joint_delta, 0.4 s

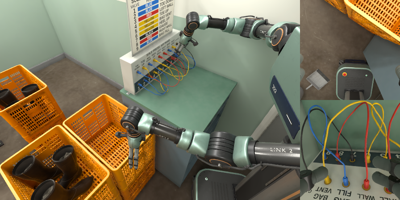R joints 4 73 100 53 -90 -53, 463 -602 235, 16 -34 -93, 50 84 -22, 59, tips 0 -39 138, 12 38 139, -12 38 139. L joints 43 -17 55 -12 -100 100, 615 84 101, 0 0 -100, 0 -100 0, 126, tips 0 75 145, 12 -74 147, -12 -74 147. Torso joints 826. Base. Camera 480 444 823, 13 -68 -72, -98 -17 -2

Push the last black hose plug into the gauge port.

R504385682349405593501t500500500i500500500m500500500
